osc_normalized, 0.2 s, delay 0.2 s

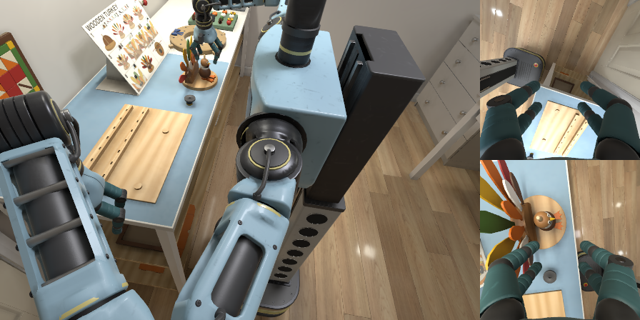R 334 -493 945, -3 -22 -98, -99 13 0, 58, tips 19 -37 131, 19 37 131, -19 37 131, -19 -37 131. L 352 306 1039, 0 0 -100, 94 35 0, 58, tips 19 37 131, 19 -37 131, -19 -37 131, -19 36 131. Base. Camera 105 484 1468, 3 -66 -75, -99 -14 8

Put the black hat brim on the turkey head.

[0.021, 0.123, -0.138, -0.074, -0.029, 0.398, -0.05, 0.000, 0.000, 0.000, 0.000, 0.000, 0.000, 0.000, 0.000, 0.000, 0.000, 0.000, 0.000, 0.000, 0.000, 0.000, 0.000, 0.000, 0.000, -0.04, 0.000, 0.000, 0.000, 0.000, 0.000, 0.000, 0.000, 0.000, 0.000, 0.000, 0.000, 0.000, 0.000, 0.000, 0.000]
